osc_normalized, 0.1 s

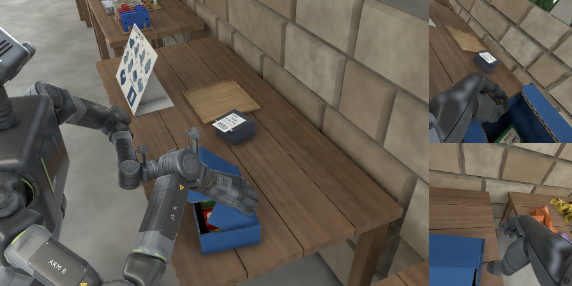R 516 -125 245, 8 37 -93, 96 -26 -2, 70, tips 15 4 124, 21 90 125, 4 89 125, -13 90 121, -27 91 108. L 449 164 128, 93 -26 -26, -27 -96 0, 0, tips 18 -37 124, 24 -51 126, 5 -51 124, -12 -50 120, -25 -49 109. Base. Camera 407 -831 973, 8 79 -61, 99 -15 -6

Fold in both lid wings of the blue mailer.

[-0.057, 0.166, 0.021, -0.091, 0.085, 0.101, -0.47, 0.000, 0.000, 0.000, 0.000, 0.000, 0.000, 0.000, 0.000, 0.000, 0.000, 0.000, 0.000, 0.000, 0.000, 0.000, 0.002, 0.003, -0.001, 0.000, 0.000, 0.000, 1.00, 0.000, 0.000, 0.000, 0.000, 0.000, 0.000, 0.000, 0.000, 0.000, 0.000, 0.000, 0.000, 0.000, 0.000, 0.000, 0.000, 0.000, 0.000]
